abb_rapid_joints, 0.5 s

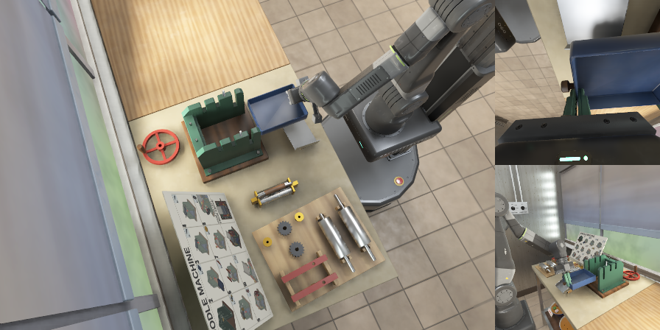R joints -3 13 117 -34 56 -65, 381 -141 110, 1 -47 -88, 100 -1 1, 3. Torso joints 291. Base. Camera 729 362 1144, -9 -30 -95, -93 37 -3
MoveAbsJ [-3.2,13.4,117.0,-34.4,56.1,-65.2], vmax, fine, tool0;
g_MoveTo 2.7;
Set_torso [291.2];
Set_base [0.0,0.0,0.0];

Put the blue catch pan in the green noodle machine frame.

MoveAbsJ [-2.4,14.4,115.4,-34.3,56.3,-66.5], vmax, fine, tool0;
g_MoveTo 0.0;
